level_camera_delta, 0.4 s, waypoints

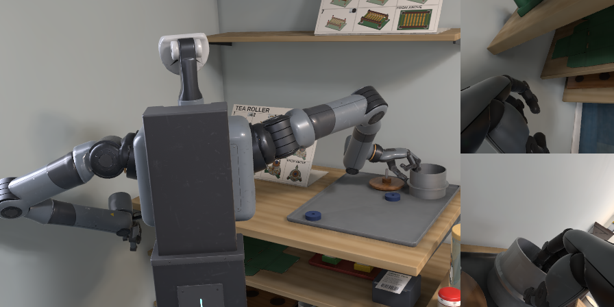R 582 647 1794, 52 86 -1, 86 -52 -1, 24, tips 17 27 124, 25 67 124, 6 67 124, -13 40 67. L -376 807 1675, 0 100 0, 10 0 -100, 16, tips 18 -24 107, 26 -69 109, 6 -44 75, -13 -40 67. Base. Camera 1530, -2 29 96, 100 7 0

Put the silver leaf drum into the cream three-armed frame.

R500500500500500500485t500508500i500493500m500491500r500500499 L500500501501500499499t499500500i500501500m500500499r500500500
